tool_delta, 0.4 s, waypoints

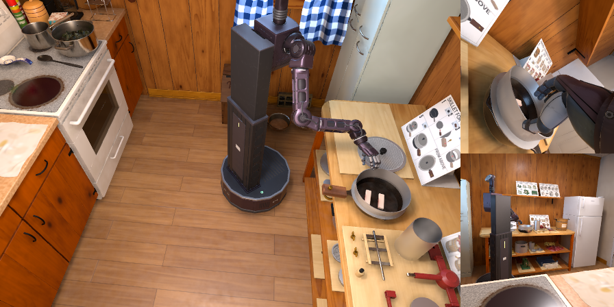R 681 1215 931, 7 88 -47, 59 -41 -69, 49, tips 13 8 104, 18 70 105, 6 69 106, -10 70 102, -23 71 92. Base. Camera 1352, 0 77 64, 100 0 0

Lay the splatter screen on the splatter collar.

R625481465505507447501t500500501i500500500m498502499r500501500l500502499 B500500500
